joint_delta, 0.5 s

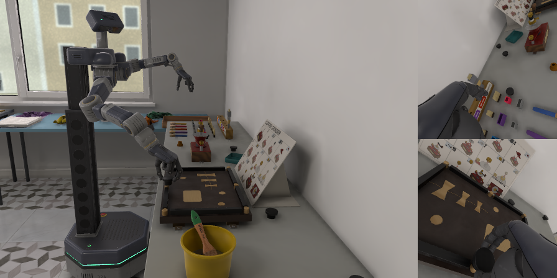R joints 85 70 -70 35 91 -58 -50, 405 -721 94, 1 0 -100, 98 -19 1, 36, tips 15 20 124, 23 71 125, 7 72 125, -10 43 56, -22 42 51. L joints 77 96 -78 88 114 -69 -30, 490 339 309, 0 0 -100, -76 65 0, 96, tips 15 12 123, 24 -106 124, 6 -107 125, -10 -41 66, -22 -39 60. Torso joints 608. Base. Camera 439 -1856 555, 10 96 -26, 99 -10 2

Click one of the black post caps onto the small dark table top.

R502497490488516508482485t503529492i498486496m499486495r500499500l500500500 L500499500500500500500500t500500500i500500500r500500500l501500499 B500500500
